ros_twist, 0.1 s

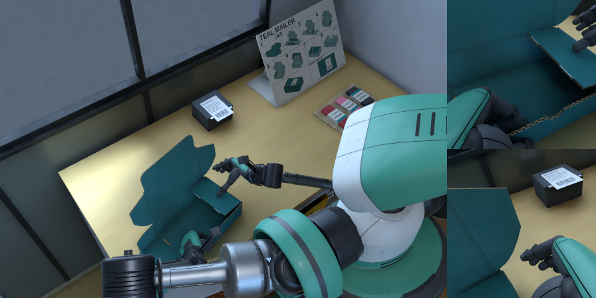R 479 118 88, 24 70 -67, 90 -42 -11, 94, tips 13 -7 124, 21 100 126, 4 103 125, -13 103 122, -27 102 104. L 324 238 28, 0 -57 -82, -97 -19 12, 0, tips 18 -41 123, 23 -53 125, 4 -53 123, -12 -52 120, -27 -56 108. Base. Camera -189 484 1205, 54 -31 -78, -50 -86 0

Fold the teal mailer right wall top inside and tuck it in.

right_twist: {linear: {x: -0.022, y: 0.003, z: -0.027}, angular: {x: -0.11, y: 0.55, z: -0.12}}
right_gripper: {position: 0.087}
right_thumb: {thumb_x: 0.003, thumb_y: 0.059, thumb_z: 0.006}
right_index: {index_x: -0.001, index_y: -0.013, index_z: 0.003}
right_middle: {middle_x: 0.000, middle_y: 0.009, middle_z: 0.010}
right_ring: {ring_x: 0.000, ring_y: -0.014, ring_z: 0.000}
right_little: {little_x: 0.000, little_y: 0.000, little_z: 0.000}
left_twist: {linear: {x: 0.000, y: 0.000, z: 0.000}, angular: {x: 0.00, y: 0.00, z: 0.00}}
left_gripper: {position: 0.000}
left_thumb: {thumb_x: 0.000, thumb_y: 0.000, thumb_z: 0.000}
left_index: {index_x: 0.000, index_y: 0.000, index_z: 0.000}
left_middle: {middle_x: 0.000, middle_y: 0.000, middle_z: 0.000}
left_ring: {ring_x: 0.000, ring_y: 0.000, ring_z: 0.000}
left_little: {little_x: 0.000, little_y: 0.000, little_z: 0.000}
cmd_vel: {linear: {x: 0.000, y: 0.000}, angular: {z: 0.00}}
